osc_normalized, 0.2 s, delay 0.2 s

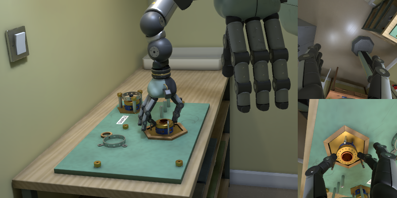R 419 -281 59, -1 -2 -100, 99 16 -1, 51, tips 0 -36 145, 23 73 147, 0 33 146, -23 73 147. L 379 412 383, 0 0 -100, 0 -100 0, 126, tips 0 76 145, 23 -74 147, 0 -74 147, -23 -74 147. Base. Camera 543 924 540, -6 -95 -32, -99 9 -6

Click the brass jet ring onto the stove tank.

[0.000, 0.007, 0.011, 0.000, 0.000, 0.000, 0.43, 0.000, 0.000, 0.000, 0.000, 0.000, 0.000, 0.000, 0.000, 0.000, 0.000, 0.008, -0.005, 0.000, 0.000, 0.000, 0.000, 0.000, 0.000, -1.00, 0.000, 0.000, 0.000, 0.000, 0.000, 0.000, 0.000, 0.000, 0.000, 0.000, 0.000, 0.000, 0.000, 0.000, 0.000]
